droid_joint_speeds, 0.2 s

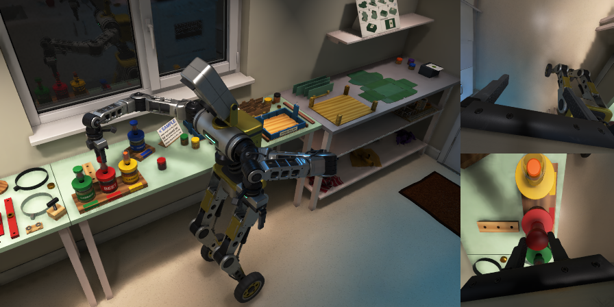R joints 90 57 -81 82 -92 98 16, 497 -361 222, 1 0 -100, -15 99 0, 42. L joints 52 121 -29 126 -59 99 -162, 223 412 334, 0 0 -100, 0 -100 0, 110. Torso joints 411. Base. Camera 815 1066 1307, -48 -62 -62, -80 60 1

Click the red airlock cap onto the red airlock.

[-0.05, 0.02, -0.01, 0.03, -0.02, -0.06, 0.01, 0.71, -0.01, -0.01, 0.01, 0.00, 0.00, 0.00, 0.01, 0.00, 0.001, 0.000, 0.000, 0.00]
